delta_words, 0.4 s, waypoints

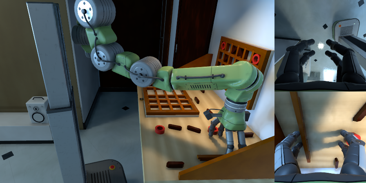R 307 427 475, 0 100 0, -2 0 100, 110, tips 19 -63 147, 18 63 147, -18 63 147, -18 -63 147. L -234 388 1399, 1 100 0, 11 0 -99, 30, tips 18 23 147, 18 -23 147, -18 -23 147, -18 23 147. Base. Camera 445, 1 43 90, 100 -1 0

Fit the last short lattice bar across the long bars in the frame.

R up 33 open 1t500500500i500500500m500500500r500500500 L right 0 tipaway 0 close 1t500500500i500500500m500500500r500500500
